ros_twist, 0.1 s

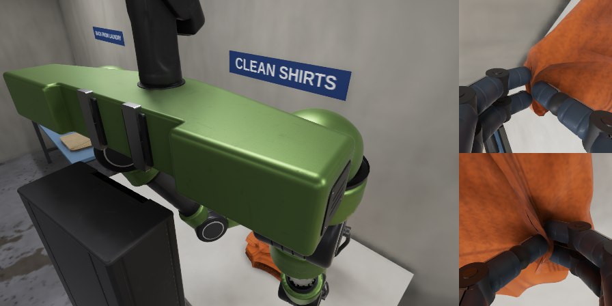R 560 -122 78, 0 -3 -100, -1 -100 3, 0, tips 0 2 142, 12 15 145, -12 17 145. L 657 2 301, 72 39 -57, -50 -26 -82, 0, tips 0 5 144, 12 -12 147, -12 -9 147. Base. Camera -235 -316 1017, 71 51 -50, 58 -82 -1

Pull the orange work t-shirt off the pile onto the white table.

right_twist: {linear: {x: 0.011, y: -0.013, z: 0.060}, angular: {x: -0.16, y: -0.01, z: 0.16}}
right_gripper: {position: 0.000}
right_thumb: {thumb_x: 0.000, thumb_y: 0.000, thumb_z: 0.000}
right_index: {index_x: 0.000, index_y: 0.000, index_z: 0.000}
right_middle: {middle_x: 0.000, middle_y: 0.000, middle_z: 0.000}
left_twist: {linear: {x: 0.009, y: 0.047, z: 0.017}, angular: {x: 0.01, y: -0.08, z: -0.35}}
left_gripper: {position: 0.000}
left_thumb: {thumb_x: 0.000, thumb_y: 0.000, thumb_z: 0.000}
left_index: {index_x: 0.000, index_y: 0.000, index_z: 0.000}
left_middle: {middle_x: 0.000, middle_y: 0.000, middle_z: 0.000}
cmd_vel: {linear: {x: 0.000, y: 0.000}, angular: {z: 0.00}}
